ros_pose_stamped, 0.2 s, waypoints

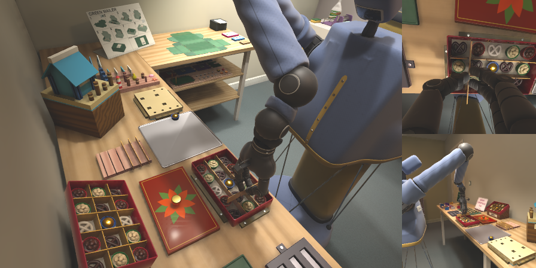R 552 229 84, 1 -7 -100, 22 -97 7, 0, tips 0 -10 176, 15 9 177, -15 9 178. Base. Camera 855 598 674, -27 -71 -65, -95 31 5
pose: {position: {x: 0.5522, y: 0.2295, z: 0.0844}, orientation: {x: 0.993, y: 0.113, z: -0.001, w: 0.033}}
gripper: {position: 0.0000}
thumb: {thumb_x: 0.0000, thumb_y: -0.0096, thumb_z: 0.1759}
index: {index_x: 0.0152, index_y: 0.0092, index_z: 0.1774}
middle: {middle_x: -0.0152, middle_y: 0.0090, middle_z: 0.1778}
base: {forward: 0.0000, left: 0.0000, turn_left: 0.000}

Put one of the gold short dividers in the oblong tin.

pose: {position: {x: 0.5534, y: 0.2305, z: 0.0835}, orientation: {x: 0.993, y: 0.112, z: 0.002, w: 0.030}}
gripper: {position: 0.0002}
thumb: {thumb_x: 0.0000, thumb_y: 0.0071, thumb_z: 0.1677}
index: {index_x: 0.0152, index_y: -0.0042, index_z: 0.1719}
middle: {middle_x: -0.0152, middle_y: -0.0058, middle_z: 0.1710}
base: {forward: 0.0000, left: 0.0001, turn_left: 0.000}
